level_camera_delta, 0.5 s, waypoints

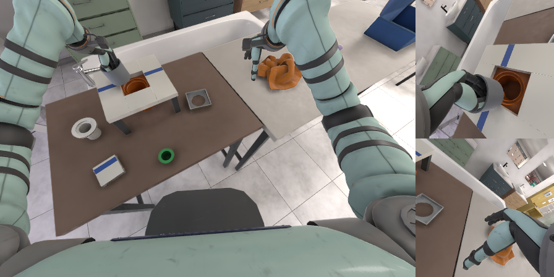R 140 299 400, 0 100 0, -6 0 100, 81, tips 13 -10 103, 18 89 104, 3 90 105. L -314 341 407, 1 98 -22, 7 -22 -97, 3, tips 10 -36 102, 17 -54 105, 4 -49 103. Base. Camera 1308, 1 90 43, 100 -1 0

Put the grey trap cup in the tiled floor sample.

R500500500500500500500t500500500 L541509501500501499555t501540501i501499501m498470502 B500500500
